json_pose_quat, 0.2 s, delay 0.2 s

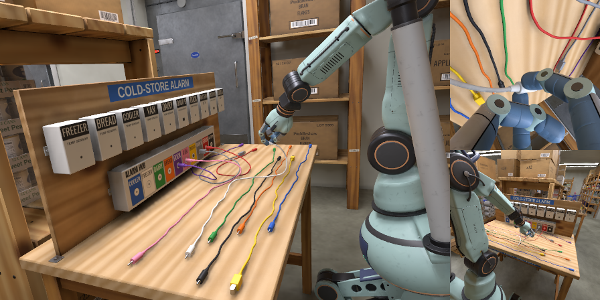R 351 -131 105, 46 -40 -80, 61 -51 61, 18, tips 0 29 103, 11 -2 142, -10 0 141. Base. Camera 103 909 371, 37 -89 -26, -93 -36 -8
{"arm": {"position": [0.351, -0.131, 0.105], "rotation": [0.292, 0.859, 0.400, 0.131], "gripper": 0.018, "thumb": [0.000, 0.029, 0.103], "index": [0.011, -0.002, 0.142], "middle": [-0.010, 0.000, 0.141]}, "base": [0.000, 0.000, 0.000]}

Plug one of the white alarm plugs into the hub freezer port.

{"arm": {"position": [0.392, -0.042, 0.115], "rotation": [0.273, 0.820, 0.478, 0.158], "gripper": 0.022, "thumb": [0.000, 0.029, 0.102], "index": [-0.013, -0.006, 0.126], "middle": [0.014, -0.003, 0.126]}}
